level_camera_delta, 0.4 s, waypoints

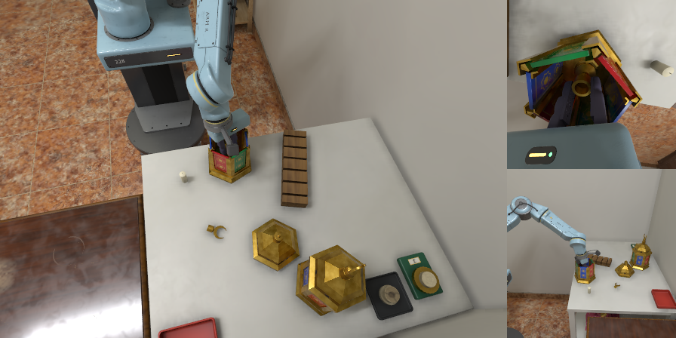R -45 624 397, 12 98 -17, -80 0 -59, 25. Camera 707, 4 88 48, 100 -5 0

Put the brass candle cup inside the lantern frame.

R500508501500500499475
